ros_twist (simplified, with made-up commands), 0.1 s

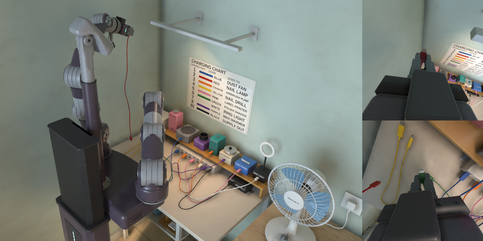R 441 214 80, 18 19 -96, 70 -72 -1, 15. L 379 319 674, 87 27 -42, 25 -96 -10, 15. Base. Camera -642 -956 1154, 64 57 -51, 69 -73 4

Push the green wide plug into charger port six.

right_twist: {linear: {x: -0.005, y: -0.142, z: 0.112}, angular: {x: 0.04, y: 0.02, z: -0.72}}
right_gripper: {position: 0.000}
left_twist: {linear: {x: 0.000, y: 0.000, z: 0.000}, angular: {x: 0.00, y: 0.00, z: 0.00}}
left_gripper: {position: 0.000}
cmd_vel: {linear: {x: 0.000, y: 0.000}, angular: {z: 0.00}}
